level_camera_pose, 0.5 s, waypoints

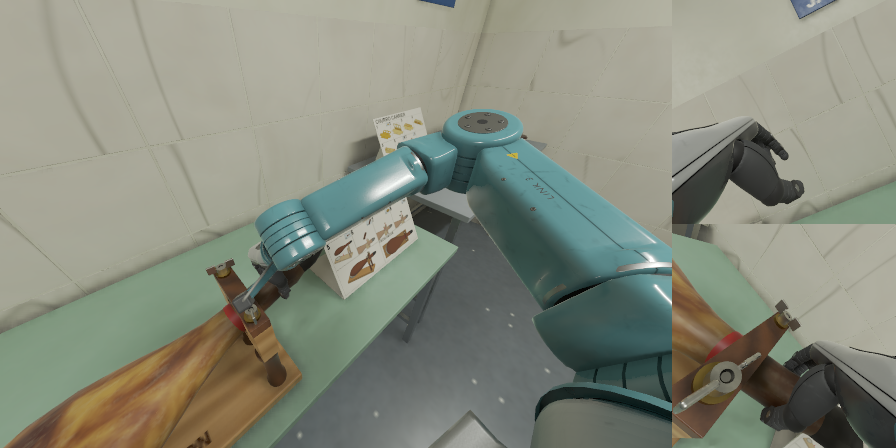R -119 377 298, 9 99 8, -68 1 73, 46, tips 17 17 124, 22 78 125, 4 78 125. L -570 230 171, -19 77 61, 67 55 -49, 22, tips 15 -21 124, 15 -73 126, 7 -44 74. Base. Head -28 37. Camera 616, 0 60 80, 100 0 0
R470594324509599508432501573046t500500500i500500500m500500500 L357557293481577561567555451022t500500500i500500500m500500500 B500500500 E500500

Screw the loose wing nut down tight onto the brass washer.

R473592327509599508432500574031t500533491i499477495m500487497 L358557293481577561567555451021
